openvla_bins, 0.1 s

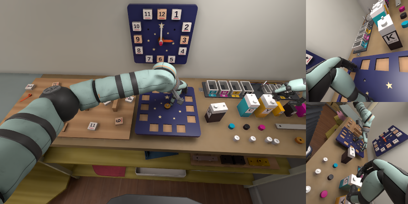R 433 0 485, 1 61 80, -89 -35 28, 13, tips 14 22 91, 15 57 91, 5 37 62. L 107 -18 616, 2 60 80, -68 59 -43, 81, tips 12 4 104, 18 -89 104, 3 -90 105. Base. Head 3 44. Camera 541, -1 -61 -79

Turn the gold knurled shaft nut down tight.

128 128 128 128 128 128 40 128 128 128 128 128 128 128 128 128 124 131 126 128 128 128 255 128 128 128 128 128 128 128 128 128 128 128 128 128 128
